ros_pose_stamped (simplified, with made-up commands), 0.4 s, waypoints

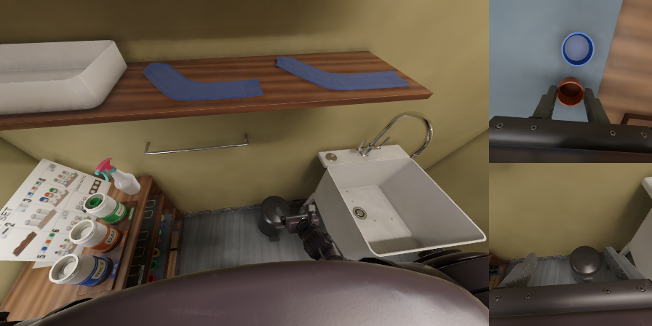R 362 -238 986, 78 0 -62, 0 -100 0, 104. L 63 718 821, 0 0 -100, 100 7 0, 41. Base. Head -7 53. Camera 125 -8 1650, 60 -7 -80, -12 -99 0
right_pose: {position: {x: 0.3616, y: -0.2375, z: 0.9858}, orientation: {x: 0.900, y: 0.001, z: 0.436, w: 0.000}}
right_gripper: {position: 0.1038}
left_pose: {position: {x: 0.0628, y: 0.7176, z: 0.8212}, orientation: {x: -0.683, y: -0.730, z: 0.001, w: 0.001}}
left_gripper: {position: 0.0413}
base: {forward: 0.0000, left: 0.0000, turn_left: 0.000}
head: {pan: -0.120, tilt: 0.919}

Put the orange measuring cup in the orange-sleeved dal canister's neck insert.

right_pose: {position: {x: 0.3612, y: -0.2375, z: 0.9862}, orientation: {x: 0.901, y: 0.000, z: 0.435, w: -0.003}}
left_pose: {position: {x: 0.0949, y: 0.7231, z: 0.8748}, orientation: {x: -0.681, y: -0.732, z: 0.001, w: -0.001}}
left_gripper: {position: 0.0398}
base: {forward: 0.0001, left: -0.0001, turn_left: 0.001}
